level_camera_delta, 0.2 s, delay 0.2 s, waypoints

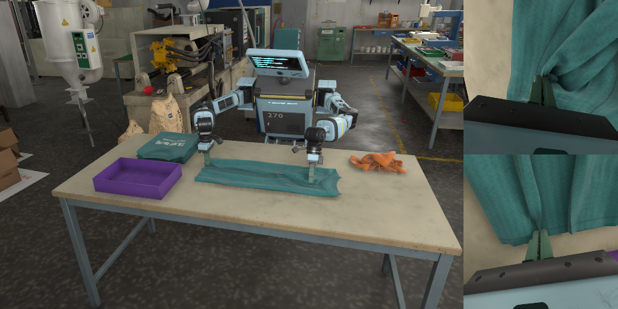R -150 760 1528, 0 100 -1, -27 -1 -96, 2. L 337 756 1307, -11 92 -36, 25 38 89, 2. Base. Camera 788, -1 43 90, 100 3 0

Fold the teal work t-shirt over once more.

R501503504500499500498 L501502503500500500498 B500500500
